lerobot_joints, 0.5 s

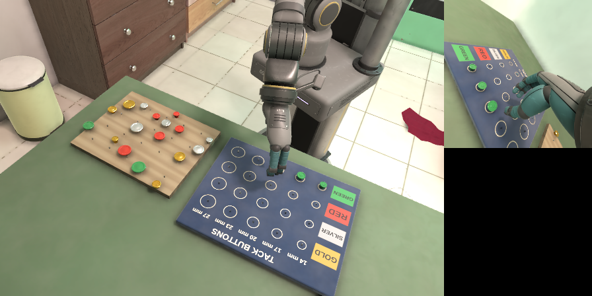R joints 13 26 47 101 -17 23 -6, 496 261 60, 3 2 -100, 72 69 3, 30, tips 13 18 105, 20 60 105, 5 61 106. Torso joints 449. Base. Camera 863 470 553, -48 -45 -75, -74 66 7
{"j1.pos": 13.1, "j2.pos": 26.3, "j3.pos": 46.7, "j4.pos": 101.5, "j5.pos": -17.1, "j6.pos": 22.7, "j7.pos": -6.2, "grip.pos": 38, "thumb_x.pos": 13.1, "thumb_y.pos": 17.7, "thumb_z.pos": 105.2, "index_x.pos": 19.7, "index_y.pos": 60.3, "index_z.pos": 105.2, "middle_x.pos": 5.4, "middle_y.pos": 60.8, "middle_z.pos": 105.7, "t1.pos": 449.4, "forward.pos": 0.0, "left.pos": 0.0, "turn_left.pos": 0.0}

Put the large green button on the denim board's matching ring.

{"j1.pos": 21.6, "j2.pos": 28.7, "j3.pos": 42.0, "j4.pos": 95.4, "j5.pos": -15.2, "j6.pos": 25.3, "j7.pos": -8.2, "grip.pos": 37, "thumb_x.pos": 12.6, "thumb_y.pos": 18.0, "thumb_z.pos": 105.2, "index_x.pos": 19.7, "index_y.pos": 60.4, "index_z.pos": 105.2, "middle_x.pos": 5.3, "middle_y.pos": 60.9, "middle_z.pos": 105.7, "t1.pos": 449.7, "forward.pos": -0.3, "left.pos": 0.1, "turn_left.pos": 0.0}
